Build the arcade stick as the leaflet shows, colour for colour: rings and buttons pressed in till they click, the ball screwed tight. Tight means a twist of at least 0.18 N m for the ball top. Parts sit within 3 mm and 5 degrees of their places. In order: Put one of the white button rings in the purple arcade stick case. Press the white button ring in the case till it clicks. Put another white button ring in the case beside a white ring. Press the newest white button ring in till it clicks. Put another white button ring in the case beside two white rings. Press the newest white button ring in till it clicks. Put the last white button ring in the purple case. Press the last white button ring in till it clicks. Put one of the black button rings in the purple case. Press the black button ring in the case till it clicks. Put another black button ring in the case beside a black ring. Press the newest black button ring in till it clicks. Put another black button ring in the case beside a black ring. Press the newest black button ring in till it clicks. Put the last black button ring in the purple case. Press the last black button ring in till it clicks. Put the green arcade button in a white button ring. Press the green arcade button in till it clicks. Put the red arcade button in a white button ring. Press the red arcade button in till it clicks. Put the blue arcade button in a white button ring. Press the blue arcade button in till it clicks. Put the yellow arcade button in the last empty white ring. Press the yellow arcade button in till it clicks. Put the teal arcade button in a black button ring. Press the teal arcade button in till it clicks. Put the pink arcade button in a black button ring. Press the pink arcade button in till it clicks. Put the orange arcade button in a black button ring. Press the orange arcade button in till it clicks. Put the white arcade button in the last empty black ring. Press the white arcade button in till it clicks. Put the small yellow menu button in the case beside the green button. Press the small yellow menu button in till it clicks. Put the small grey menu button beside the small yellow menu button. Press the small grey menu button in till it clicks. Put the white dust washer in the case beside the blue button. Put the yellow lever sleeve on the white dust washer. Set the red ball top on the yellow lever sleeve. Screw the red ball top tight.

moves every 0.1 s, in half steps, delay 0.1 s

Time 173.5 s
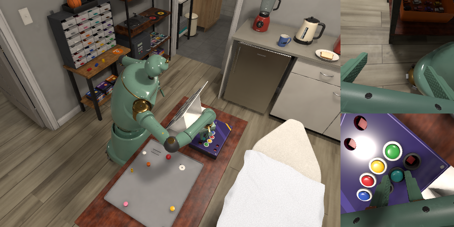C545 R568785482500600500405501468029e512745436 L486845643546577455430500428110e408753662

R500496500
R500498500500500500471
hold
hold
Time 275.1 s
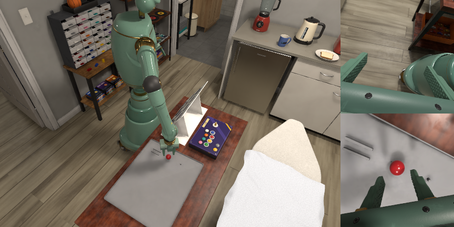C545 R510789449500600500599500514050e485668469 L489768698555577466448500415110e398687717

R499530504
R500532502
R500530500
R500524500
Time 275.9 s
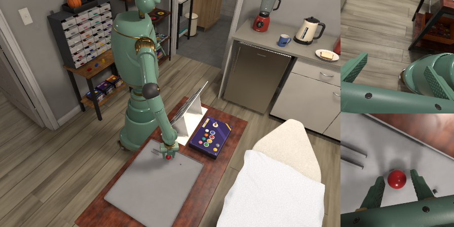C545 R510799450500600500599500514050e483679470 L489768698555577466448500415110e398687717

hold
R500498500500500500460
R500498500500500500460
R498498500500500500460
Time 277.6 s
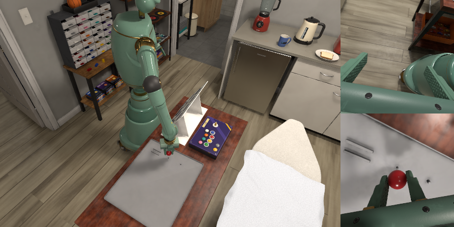C545 R510788450499600500599501514033e485668469 L489768698555577467448500415110e398687717

R528482486500494500500
R548474481500488500500
R564470480500482500500
R581464485500478500500
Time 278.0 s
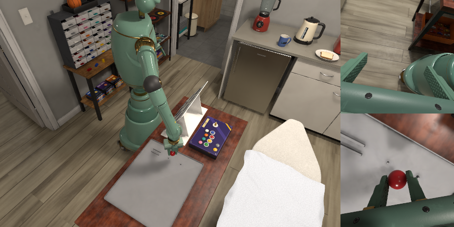C545 R517784447499600500598501520033e486668469 L489768698555577466448500415110e398687717

R593462490500474500500
R599464500500470500500
R602468510500468498500
R600472522498468498500
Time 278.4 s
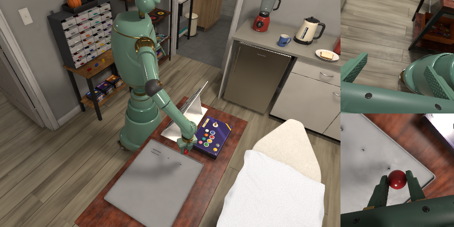C545 R537776446499600501592500540033e487674470 L489768698555577467448500415110e398687717

R598476532498466500500
R597480542500464500500
R594484547500462500500
R587486554498462500500
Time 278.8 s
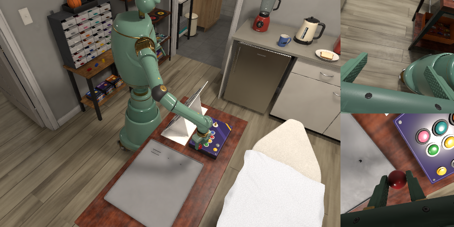C545 R558771454500600501578500563033e495685474 L489768698555577467448500415110e398687717

R581490561498464500500
R578492569500464500500
R575496577500464500500
R566498581500464500500
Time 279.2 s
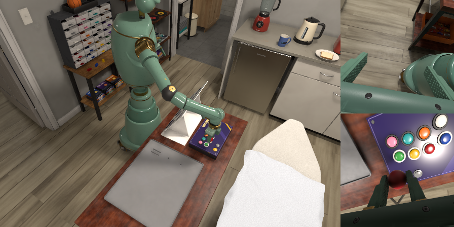C545 R576769468499600500557500582033e508691483 L489768698555577467448500415110e398687717

R561500589500464500500
R552502591500466498500
R544506596500468498500
R533510600500470500500
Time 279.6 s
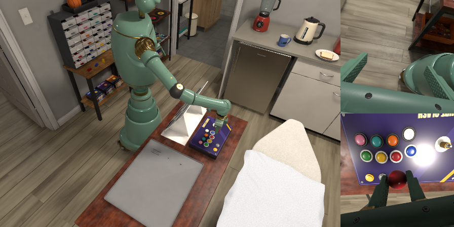C545 R589769487500600500534500594033e518694491 L489768698555577467448500415110e398687717

R524510603500472500500
R514512591500476500500
R504510578502482500500
R499508559502488500500
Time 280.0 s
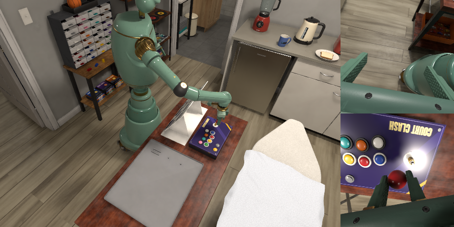C545 R593772507500600499515501599033e524697498 L489768698555577466448500415110e398687717

R496506538502486500500
R497502518500454500500
R499500506500420500500
R500500500502404500500
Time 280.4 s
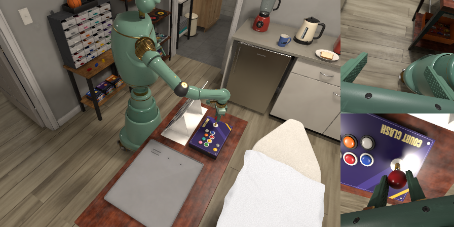C545 R593773515500600499488500599033e525698500 L489768698555577466448500415110e398687717

R498500498502400502500
R500498498500400500500
R500498500500400500500
R500498502500400500500
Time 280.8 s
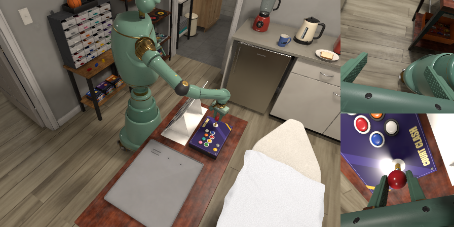C545 R593773514500600500424500565033e525695499 L489768698555577466448500415110e398687717

R498500500500400502500
R500500498500400502500
R500498500500400502500
R500498500500400500500
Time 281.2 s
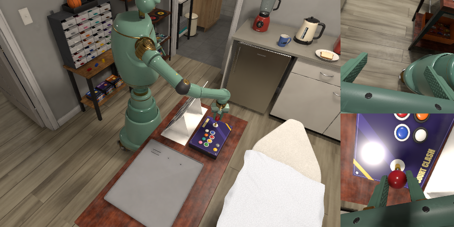C545 R593773514500600499400500495033e526693499 L489768698555577466448500415110e398687717

R500498500502406500500
R498500500502442502500
hold
R500498500500496500500
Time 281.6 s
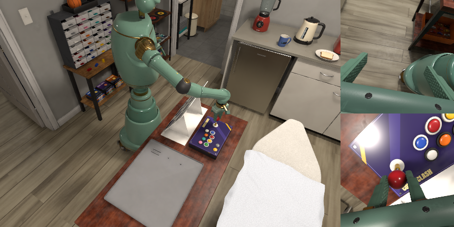C545 R593773514500600500417500444033e527691499 L489768698555577466448500415110e398687717

R500498500
hold
R500502500
R500510500
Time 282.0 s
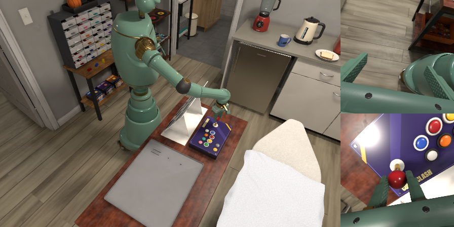C545 R593773514500600500417500444033e527691499 L489768698555577466448500415110e398687717

R500518500
R500520500
R500516500
R498512500
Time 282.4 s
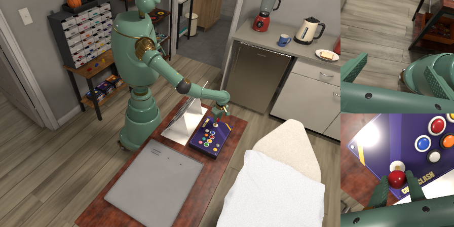C545 R593777514500600500417500444033e528693500 L489768698555577467448500415110e398687717

R498508500
R500508500
R500510500
R500510500
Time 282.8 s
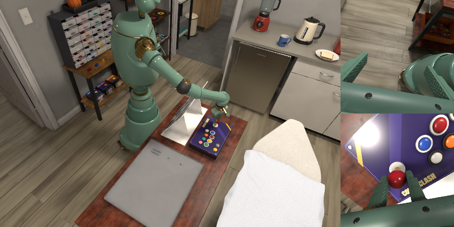C545 R593779514500600500417500444034e528694502 L489768698555577466448500415110e398687717

R500508500
hold
hold
R500508500498544500500e495514503
R500508500498588498500
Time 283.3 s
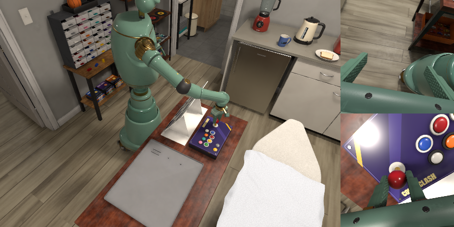C545 R593779514500600500417500444033e528695502 L489768698555577466448500415110e398687717

R500506500500604498500
R500506500500604498500
R500504500500606498500
R500504500500606498500
